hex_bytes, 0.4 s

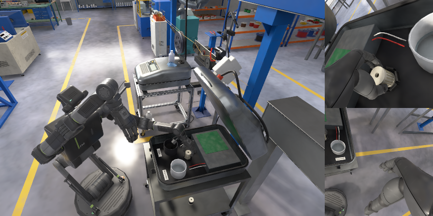R -174 582 569, -26 95 16, 81 31 -50, 96, tips 15 -12 123, 21 106 124, 4 106 125, -13 107 122, -28 104 102. L 189 1108 828, 0 100 0, -86 0 52, 36, tips 15 -20 124, 23 -71 125, 7 -71 125, -10 -43 56, -22 -42 51. Camera 1710, -1 62 78, 100 1 0

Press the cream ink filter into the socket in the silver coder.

7F67EE80780080080000080080080080080080080080080080080080080080080080480F895800800800C8E80F7B67DA8008297ED7F881B7EA800800800800800800
